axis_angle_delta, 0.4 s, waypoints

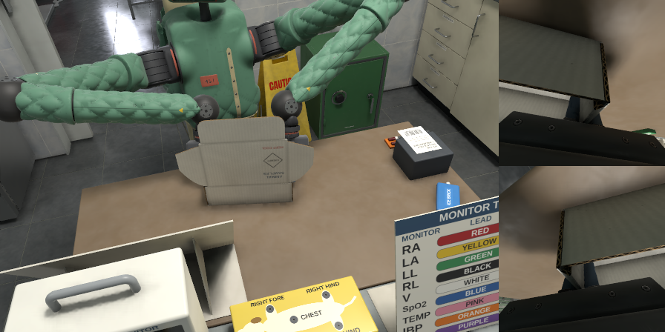R 619 -180 30, 45 -17 -87, 35 94 0, 9. L 704 39 29, 46 -17 -87, 35 94 0, 8. Base. Camera 1475 -290 832, -72 20 -67, 34 94 -8

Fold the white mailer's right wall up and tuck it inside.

right position: 0.0 0.0 -1.7; rotation: 0.81 0.25 0.54 0.1; gripper: 0.9
left position: -0.2 -0.1 -1.5; rotation: -0.48 0.88 -0.01 0.5; gripper: 0.9
base: 0.0 0.0 0.0
